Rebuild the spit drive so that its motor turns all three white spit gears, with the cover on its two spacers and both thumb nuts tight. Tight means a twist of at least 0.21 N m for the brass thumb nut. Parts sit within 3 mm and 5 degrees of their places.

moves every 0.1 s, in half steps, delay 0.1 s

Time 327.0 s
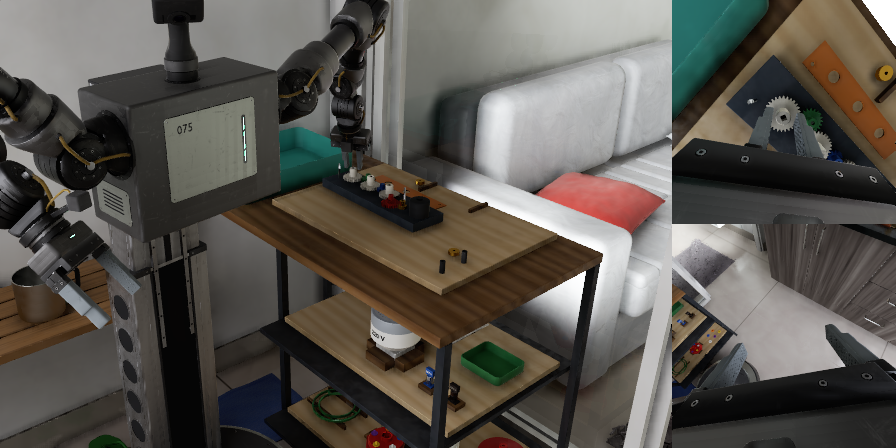C526 R424645484568571482489485402110e347546521 L514710786510595529594500467030e518588739

L554452414500526500500
L561474401499528499500
L565486397499528499500
L569492401499528499500
L575494403500528500500
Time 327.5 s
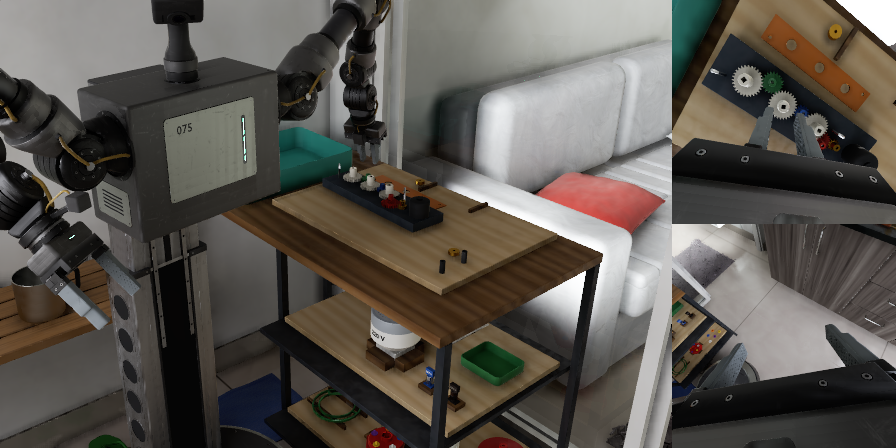C526 R424646484568571482489485402110e347546521 L526699766516595526585500448030e520573729

L582498407500528500500
L587500414500528500500
L590504417499528499500
L590504417499528499500
L584508411500528500500
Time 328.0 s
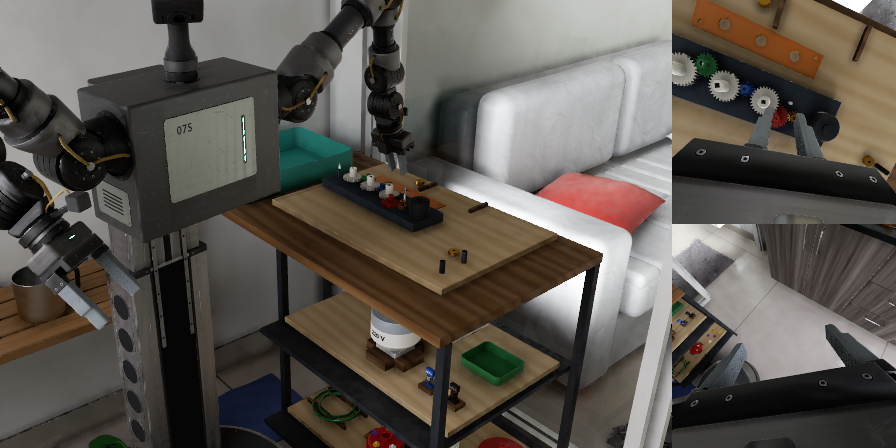C526 R424645484568571482489485402110e347546521 L546699744522595522571500429030e527570721

L580508407500528500500e538510470
L574510402500528500500
L569510398500528500500
L563512395500528500500
L558514393499528499500
